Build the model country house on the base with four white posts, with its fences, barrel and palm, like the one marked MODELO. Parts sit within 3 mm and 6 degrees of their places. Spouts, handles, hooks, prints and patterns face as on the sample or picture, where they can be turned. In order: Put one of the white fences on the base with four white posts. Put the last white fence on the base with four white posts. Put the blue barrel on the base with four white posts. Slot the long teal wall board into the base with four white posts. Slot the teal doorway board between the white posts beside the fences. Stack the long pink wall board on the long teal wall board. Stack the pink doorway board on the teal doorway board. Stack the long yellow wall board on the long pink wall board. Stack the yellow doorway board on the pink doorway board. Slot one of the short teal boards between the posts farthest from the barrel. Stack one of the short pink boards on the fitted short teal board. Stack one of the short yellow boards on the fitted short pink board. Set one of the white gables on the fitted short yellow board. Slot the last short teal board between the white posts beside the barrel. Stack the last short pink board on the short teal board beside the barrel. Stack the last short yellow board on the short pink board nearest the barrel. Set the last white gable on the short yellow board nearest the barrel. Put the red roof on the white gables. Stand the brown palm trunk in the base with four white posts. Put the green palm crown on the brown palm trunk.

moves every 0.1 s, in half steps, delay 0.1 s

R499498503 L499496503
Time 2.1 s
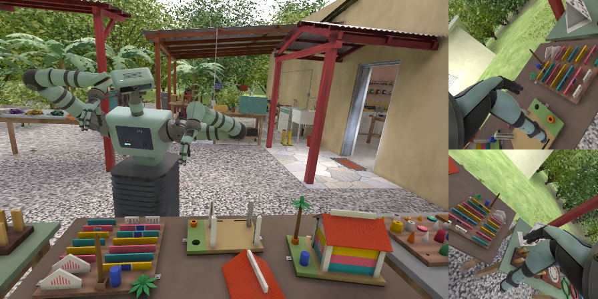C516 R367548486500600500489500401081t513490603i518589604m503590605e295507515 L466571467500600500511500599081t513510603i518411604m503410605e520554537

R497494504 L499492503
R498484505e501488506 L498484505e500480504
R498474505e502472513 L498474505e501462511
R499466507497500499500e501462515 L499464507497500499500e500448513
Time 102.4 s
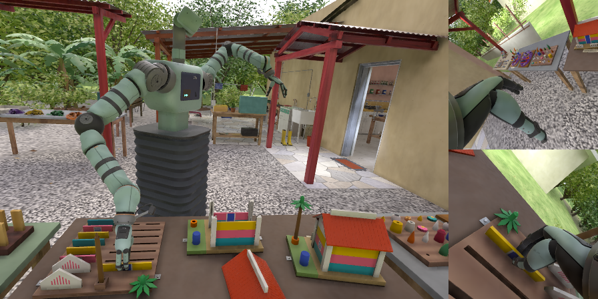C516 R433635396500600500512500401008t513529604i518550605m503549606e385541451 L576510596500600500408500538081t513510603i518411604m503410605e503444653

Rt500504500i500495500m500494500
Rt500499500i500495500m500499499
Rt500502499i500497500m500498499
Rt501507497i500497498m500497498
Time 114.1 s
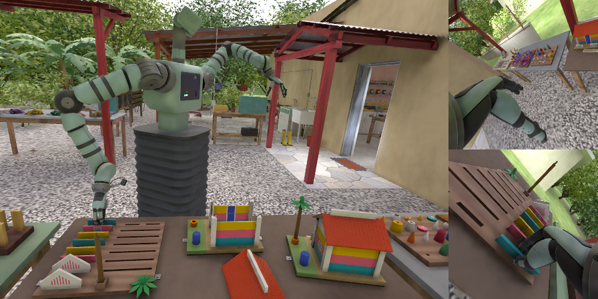C516 R387635450500600500512500401004t513530605i518546606m504546605e358523468 L575510596500600500408500538081t513510603i518411604m503410605e503444653

R502490499t501515496i499490497m500500499
R500474500500498500500m500497498
R503458501500496500500
R518456500500486500500i499490496
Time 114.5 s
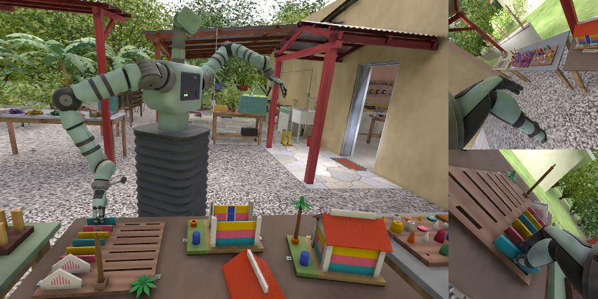C516 R387630450500600500513500401002t512532605i518546606m504548605e356519466 L575510596500600500408500538081t513510603i518411604m503410605e503444653

R537458498500474500500
R560454496502470499500e515468457
R580448495502472499500e524474453
R590448497500476500500e526480457
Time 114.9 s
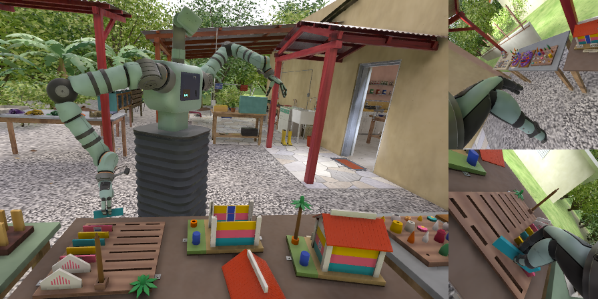C516 R397622450500600500531500405002t512532605i518546606m503548605e358513461 L575510596500600500408500538081t513510603i518411604m503410605e503444653

R591450497499480498500e529484458
R584456496499474498500
R580462495500468500500
R583466498502464499500
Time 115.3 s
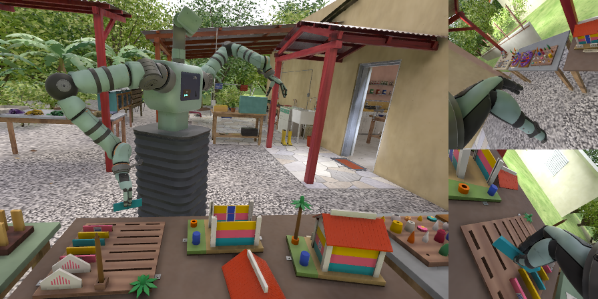C516 R419611449500600500551500414002t512532605i518546606m503548605e366508449 L575510596500600500408500538081t513510603i518411604m503410605e503444653

R590466497502464499500
R595468495500464500500e551492454
R599470495500464500500e555500458
R602472496502466499500e554504464
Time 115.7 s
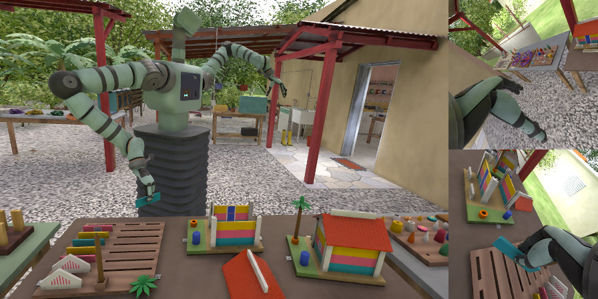C516 R437605448499600500571500429002t512532605i518546606m503548605e374507441 L575510596500600500408500538081t513510603i518411604m503410605e503444653

R605472497501468497500e557508466
R602476496499470498500
R602478496500472500500t503513496
R603480498502474499500
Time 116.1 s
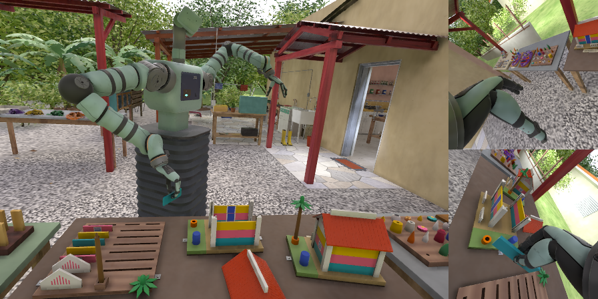C516 R460600447500600499586500448002t512532605i518545606m503548605e386509434 L576510596500600500408500538081t513510603i518411604m503410605e503444653

R605480497502474499500
R604480495500474500500
R605482497499474498500
R605482497499476498500
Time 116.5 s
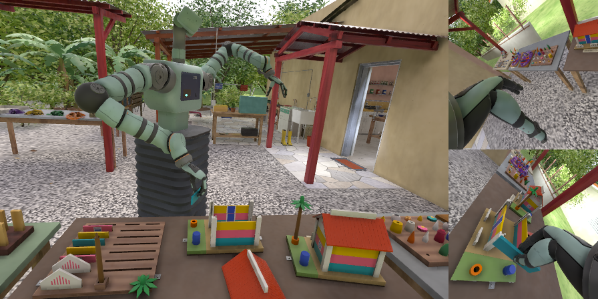C516 R483596446499600500594501467002t512532605i518546606m503548605e400514429 L576510596500600500408500538081t513510603i518411604m503410605e503444653

R603482498500476500500
R603484498502476499500e588506489
R604486495501478497500
R604488495499478498500
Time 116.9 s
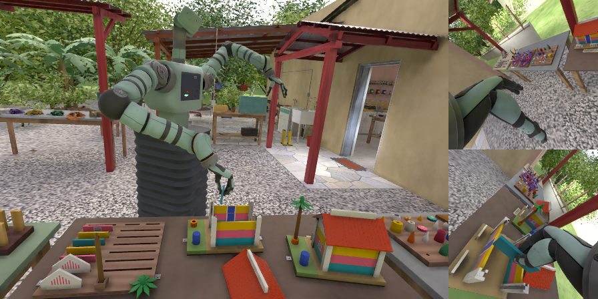C516 R507594446500600500599500484002t512532605i518546606m503548605e418518426 L576510596500600500408500538081t513510603i518411604m503410605e503444653

R601494499500474500500
R594506498500470500500
R582516496499468498500
R555526499499478498500
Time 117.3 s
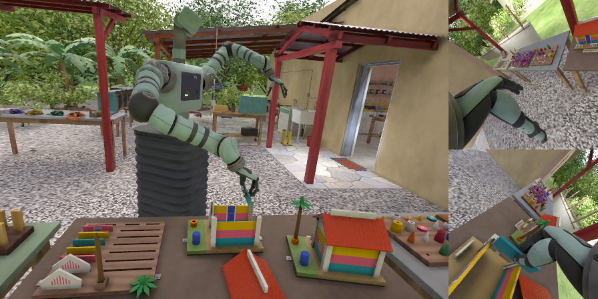C516 R531596445499600501600501508002t512532605i518546606m503548605e444519429 L576510596500600500408500538081t513510603i518411604m503410605e502444653

R527530501
R509520500499498498500
hold
hold
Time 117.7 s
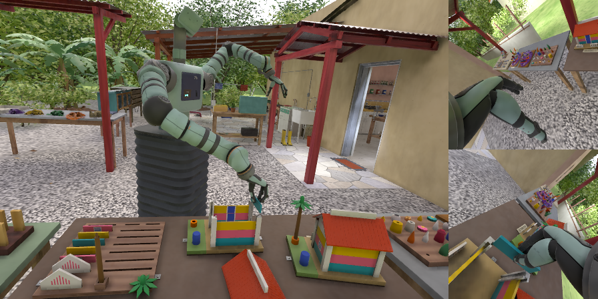C516 R535600445500600500599500512002t512532605i518546606m503548605e448521431 L576510596500600500408500538081t513510603i518411604m503410605e502444654

hold
hold
hold
R496498502
R495498503
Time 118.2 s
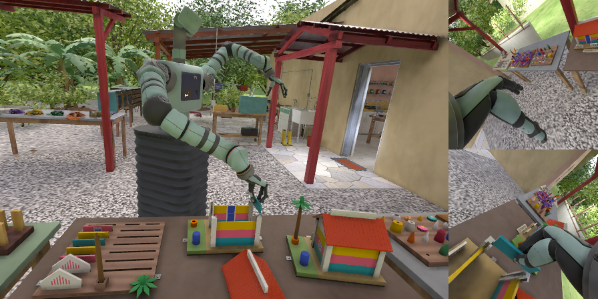C516 R535600445500600500599500512002t512532605i518546606m503548605e448521431 L576510596500600500408500538081t513510603i518411604m503410605e502444654

hold
hold
hold
R497500499502510499500
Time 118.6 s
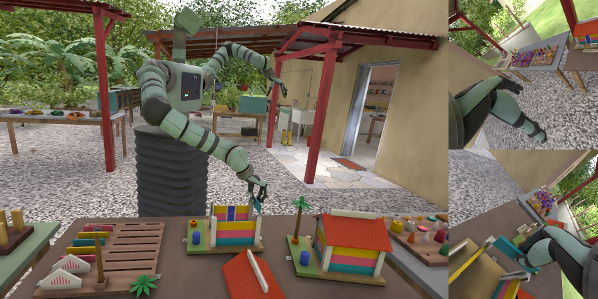C516 R534600445500600500599500512002t512532605i518546606m503548605e448521431 L576510596500600500408500538081t513510603i518411604m503410605e502444654

R499502498504518498500
R499502498504512498500
R497506499
R498512501
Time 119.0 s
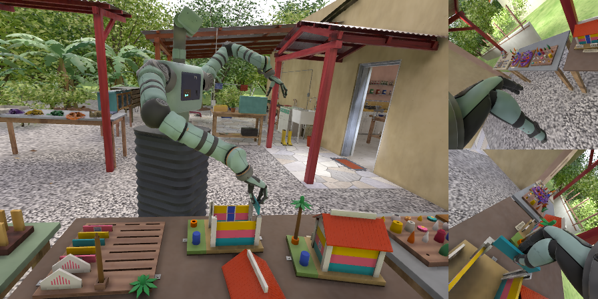C516 R534602445501600502600499504002t512532605i518546606m503548605e447524432 L576510596500600500408500538081t513510603i518411604m503410605e502444654

R498514501
hold
R498500501
hold
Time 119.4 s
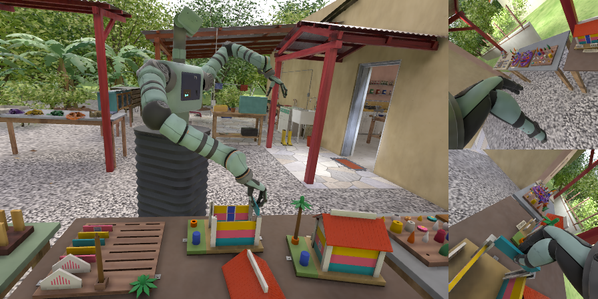C516 R534604445501600502600499504002t512532605i518546606m503548605e447525432 L576510596500600500408500538081t513510603i518411604m503410605e502444654

hold
R498514501
R498536501
R498554501
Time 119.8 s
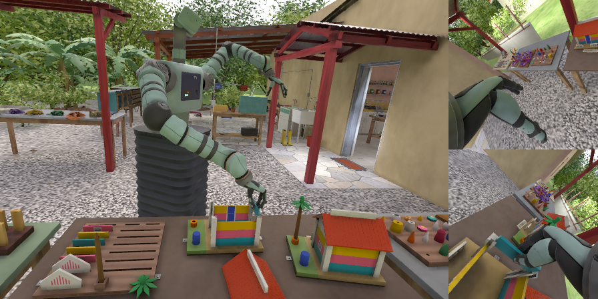C516 R534607445501600502600499504002t512532605i518546606m503548605e448526433 L576510596500600500408500538081t513510603i518411604m503410605e502444654

R498566501
R498576501
R498578501
R498564501
